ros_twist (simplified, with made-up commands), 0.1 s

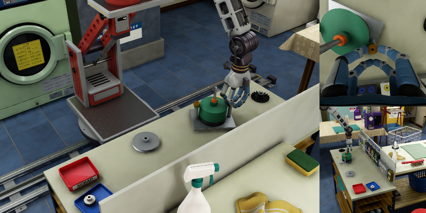R 831 92 98, 0 0 -100, 15 99 0, 19, tips 18 -17 146, 18 18 147, -18 6 143, -18 -5 143. Base. Camera 1536 -772 911, -64 46 -61, 58 81 0

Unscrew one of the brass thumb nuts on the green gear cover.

twist: {linear: {x: -0.005, y: 0.035, z: 0.001}, angular: {x: 0.00, y: 0.00, z: 2.27}}
gripper: {position: 0.005}
thumb: {thumb_x: 0.000, thumb_y: 0.000, thumb_z: 0.000}
index: {index_x: 0.000, index_y: 0.000, index_z: 0.000}
middle: {middle_x: 0.000, middle_y: 0.000, middle_z: 0.000}
ring: {ring_x: 0.000, ring_y: 0.000, ring_z: 0.000}
cmd_vel: {linear: {x: 0.000, y: 0.000}, angular: {z: 0.00}}
